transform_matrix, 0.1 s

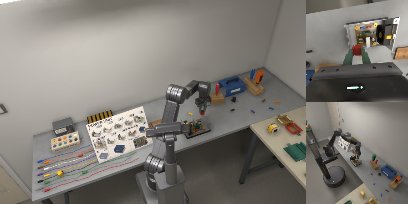R 414 -494 166, 0 1 -100, 4 100 1, 26. Base. Camera -722 204 1470, 71 -20 -67, -34 -94 -8
matrix: -0.999 0.038 0.005 0.414 0.038 0.999 0.006 -0.494 -0.004 0.006 -1.000 0.166; gripper: 0.026
base: 0.000 0.000 0.000

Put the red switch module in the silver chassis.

matrix: -1.000 0.003 0.002 0.394 0.003 1.000 -0.002 -0.514 -0.002 -0.002 -1.000 0.159; gripper: 0.000
